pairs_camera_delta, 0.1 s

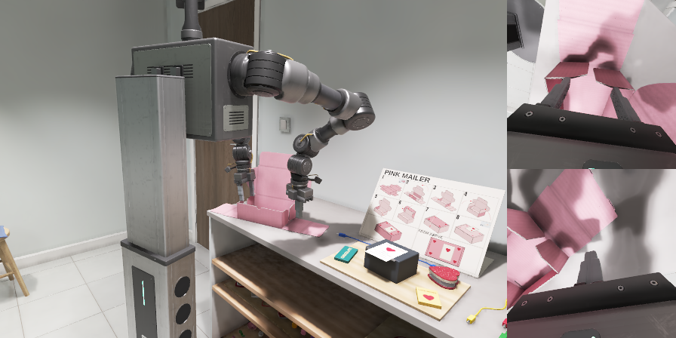R 184 182 1284, 3 95 32, 56 24 -79, 0. L -30 128 1508, 11 98 16, 56 -19 81, 75. Base. Camera 542, 2 -98 -22

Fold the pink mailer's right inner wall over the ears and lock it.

R: position x=+40 y=+13 z=+8 rotation rx=-1.8 ry=-9.4 rz=-1.5 | L: position x=-2 y=+16 z=+6 rotation rx=-1.1 ry=-0.3 rz=+0.8 grip=+1 | base forward=+0 left=+0 turn_left=+0.0
